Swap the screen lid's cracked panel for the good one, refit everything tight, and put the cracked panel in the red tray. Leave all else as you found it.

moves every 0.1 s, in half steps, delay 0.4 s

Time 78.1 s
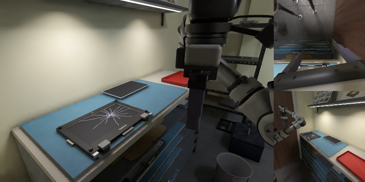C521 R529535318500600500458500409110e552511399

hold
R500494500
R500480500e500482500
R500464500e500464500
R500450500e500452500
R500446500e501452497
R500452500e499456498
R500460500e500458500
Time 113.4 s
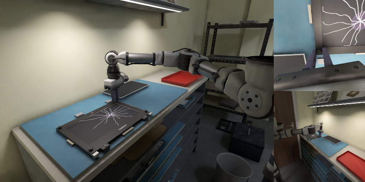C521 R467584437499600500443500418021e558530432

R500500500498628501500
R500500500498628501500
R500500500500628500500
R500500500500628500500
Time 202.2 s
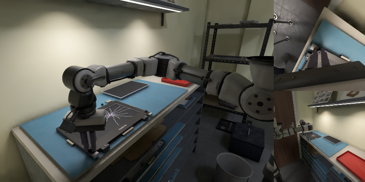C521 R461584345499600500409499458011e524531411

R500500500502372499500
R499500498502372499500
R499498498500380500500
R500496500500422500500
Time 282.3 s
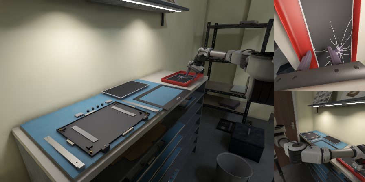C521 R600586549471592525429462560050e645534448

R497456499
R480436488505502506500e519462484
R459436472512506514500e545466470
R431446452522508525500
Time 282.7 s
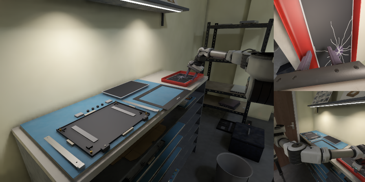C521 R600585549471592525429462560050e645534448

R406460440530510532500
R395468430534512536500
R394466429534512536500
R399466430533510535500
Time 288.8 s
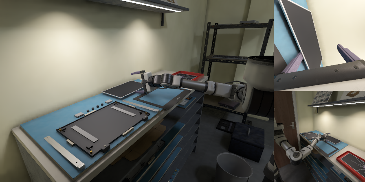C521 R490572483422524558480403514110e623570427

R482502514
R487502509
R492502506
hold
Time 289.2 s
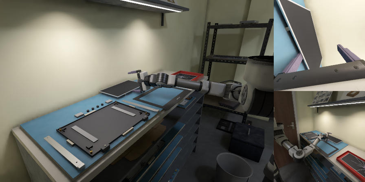C521 R484572487423524559481403514110e618570429

hold
hold
R495500503495500494500
R493502504487500484500
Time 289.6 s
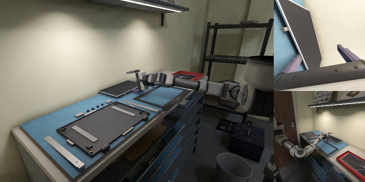C521 R483572488423523559481403514110e616570430

R489502505483500475500
R490502507482500473500e475392526
R494500505486500482500
hold
hold
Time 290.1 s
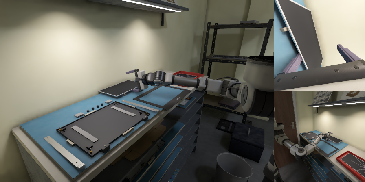C521 R482573488425535557472406521110e614559433

hold
hold
hold
hold
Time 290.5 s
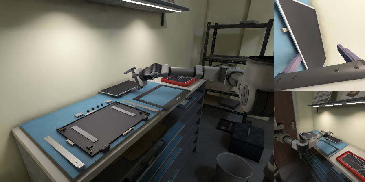C521 R481573489429544554465410527110e611549435

R503498501
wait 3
R498500501500500500460
R498500501500500500460
R500500500500500500460
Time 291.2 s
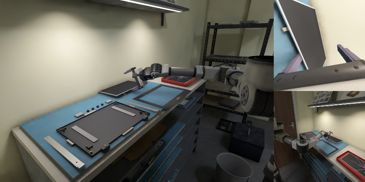C521 R481573489429544554465410527110e612549435

hold
R500500500500500500460
R498500501500500500460
R500500500500500500460
R500500500500500500460
R500500500500500500460
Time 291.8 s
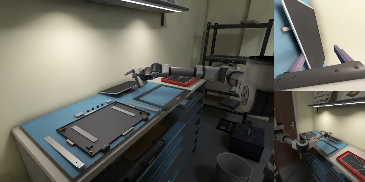C521 R481573489429544554465410527074e612549435

R500500500500500500469
hold
R500498500
R500496500
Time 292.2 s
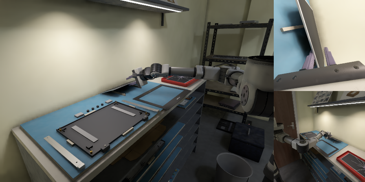C521 R481573489429544554465410527009e612549435

R503484496
R510472493
R520458485
R528454479
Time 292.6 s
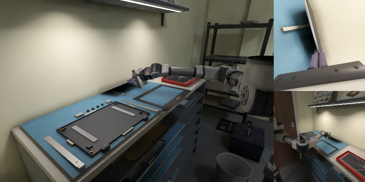C521 R481573489429545554464411527003e612549435

R533452476
R535454475
R527466482
R516478487
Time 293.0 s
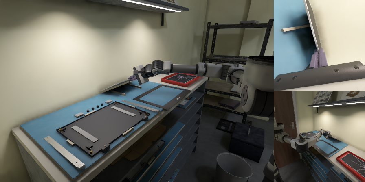C521 R485566486429545554464411527003e615544435

hold
hold
hold
R496498471
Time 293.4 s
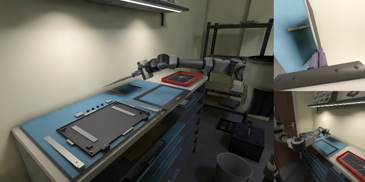C521 R490559482429545554464411527003e621540433

R491498435502500504500
R486498395
R484500373502498504500e492516502
R480498360502498504500
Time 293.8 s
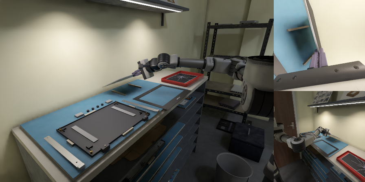C521 R490559481429545554464411527003e621540433

R479498358
R479500358500498504500
R481500357
R481500357500500504500e417498518
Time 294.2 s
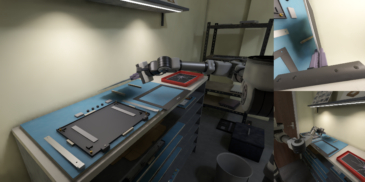C521 R486559453428543555466410526003e619544433

R479498358
R479500358502498504500
R479502358502498504500
R478508365e353480494
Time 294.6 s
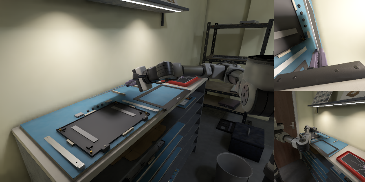C521 R483559428428542555467409526003e606545437

R475516378e355436480
R478522405501498502500e384412472
R481520433e415414470
R489518461e447444476
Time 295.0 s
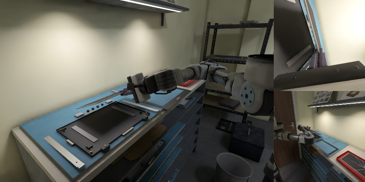C521 R479560400427541555469409526003e579543438

R491510478e466466482
Re486484491
R498498496
hold
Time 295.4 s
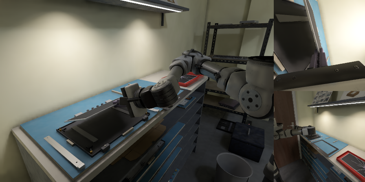C521 R475564385426540554469408526003e560528432

hold
hold
R498508501e496494497
R496518502499500503500e495488496
R496522502e495484496
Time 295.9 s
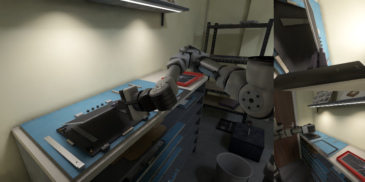C521 R474565384426540554469408526003e558526432

R498520501e492484493
R500514500
R501508502
R505502506
R508500512503500501500
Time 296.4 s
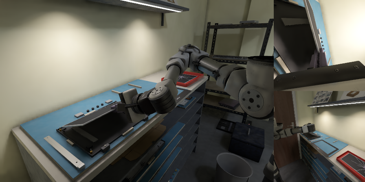C521 R474569384426540554470408527003e557523431

R505502506504500500500
R500504500505502497500
R493504499
R487502502
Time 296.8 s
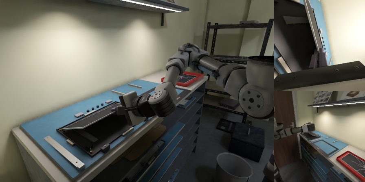C521 R474570385426540554470408526003e558523431

R489500501
R496498500
hold
hold
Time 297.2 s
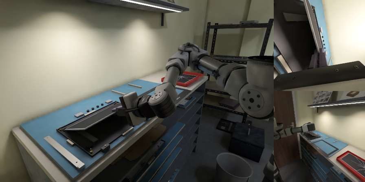C521 R474571385427540556468408525003e556523430

R500498500501498502540
R500498500501498502540
R499498498501498502540
R499500498500500500540
R500500500
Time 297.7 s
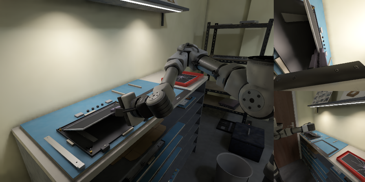C521 R473572385427540556468409525003e556523430

hold
hold
hold
R500502500
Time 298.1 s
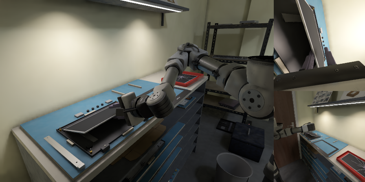C521 R472572385427540555468409524051e556523430

R503508501
R503516501495500494500
R503522501485500479500
R502526499476500467500
R504530498472500463500
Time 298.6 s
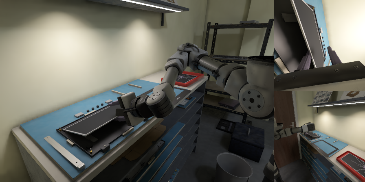C521 R473572385427540555468408524051e556523430

R504530498472500463500
R503528496472500463500
R502524499473500465500
R502520499474500466500
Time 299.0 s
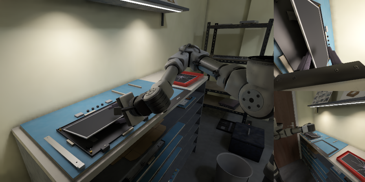C521 R473576385435557550454418535051e559525432

R504512498479500472500
R506506495486500482500
R510504493
R513502491499500498500
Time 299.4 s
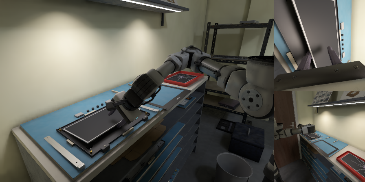C521 R474582385453580536436441549051e561527433

R512500492
hold
hold
hold
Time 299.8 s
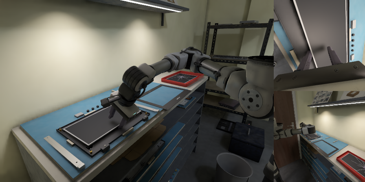C521 R475583384462588529430452553050e560528433

R501478502500494496480
R505458506502486490500
R513456520502462474500
R522468534501436459500
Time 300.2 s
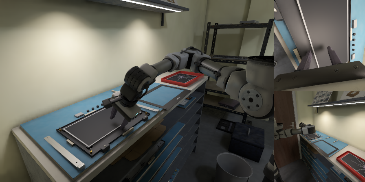C521 R476583383462588529430452553050e560527433

R526476543499418451500e534496509
R528476542496414453500e522510509
R526478538492418459500
R522480534490426467500
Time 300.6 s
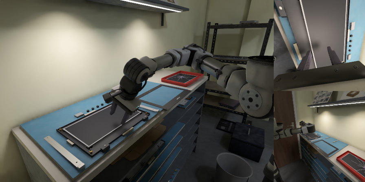C521 R478576385468592524416461539042e565523433

R516486528490442476500
R512488519492460484500
R508494512495476489500
R505496506497486495500
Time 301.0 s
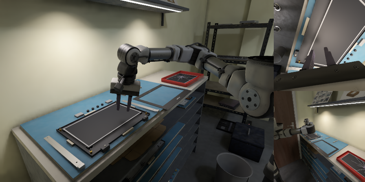C521 R484571394491599506402493479030e568525434

hold
R500500500500498500500
hold
hold
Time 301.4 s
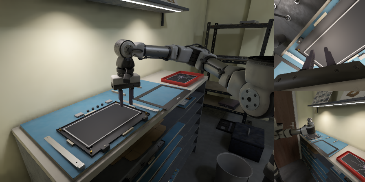C521 R486570397499600500408499460030e568526435

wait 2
R513506520499490498500
R529514544499478498500
R548522572499464498500
R559528589499456498500
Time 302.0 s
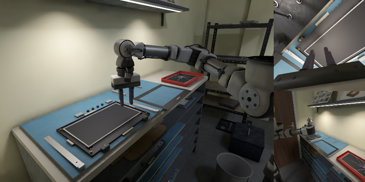C521 R486570397499600500409499458030e568526435

R561530592499454498500e586506510
R556528584499458498500e576494504
R544520565499466498500e559498501
R531514547499476498500
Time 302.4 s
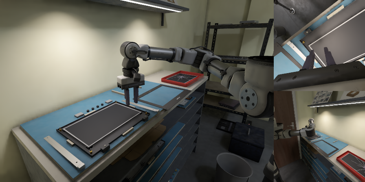C521 R494573410500600499420500440030e580531437

R517508529500486500500
R510504515500492500500
R505502506
hold
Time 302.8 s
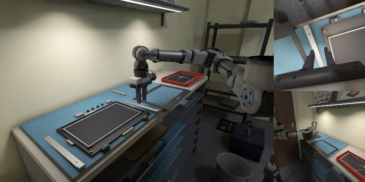C521 R504578424502600499437500422030e592531438

hold
hold
hold
R499518498
